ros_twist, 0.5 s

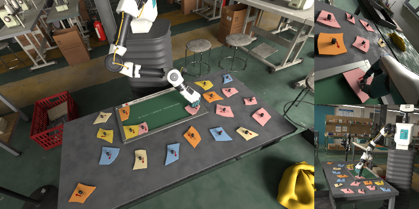R 325 -430 35, 2 -2 -100, 94 -34 3, 2, tips 15 34 124, 16 58 125, 7 44 66, -10 42 58, -22 41 53. Base. Camera 324 -1076 737, -22 66 -72, 98 18 -13

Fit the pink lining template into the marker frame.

twist: {linear: {x: 0.008, y: -0.001, z: -0.007}, angular: {x: 0.00, y: 0.00, z: 0.00}}
gripper: {position: 0.000}
thumb: {thumb_x: 0.000, thumb_y: -0.004, thumb_z: 0.001}
index: {index_x: -0.001, index_y: 0.003, index_z: 0.001}
middle: {middle_x: 0.000, middle_y: 0.000, middle_z: 0.000}
ring: {ring_x: 0.000, ring_y: 0.000, ring_z: 0.000}
little: {little_x: 0.000, little_y: 0.000, little_z: 0.000}
cmd_vel: {linear: {x: 0.000, y: 0.000}, angular: {z: 0.000}}
